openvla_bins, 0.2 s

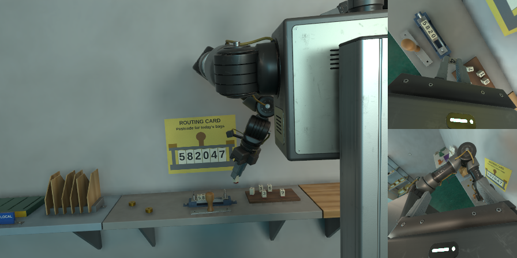R 340 -287 913, -92 33 22, 24 3 97, 110. L 160 168 1193, -28 83 48, 72 -14 68, 19. Base. Camera 451, -7 -99 -13

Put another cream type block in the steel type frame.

128 128 128 128 128 128 255 107 128 129 125 71 121 30 128 128 128
